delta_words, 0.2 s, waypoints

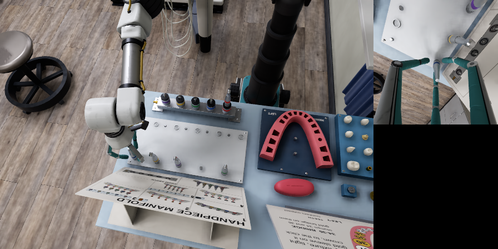R -251 837 314, 0 100 0, -20 0 -98, 39, tips 0 -26 200, 23 13 199, -22 13 199. Base. Camera 868, -7 89 45, 100 8 0

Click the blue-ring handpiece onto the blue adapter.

R down 9 tipaway 0 open 1i500500500m500500499 B500500500
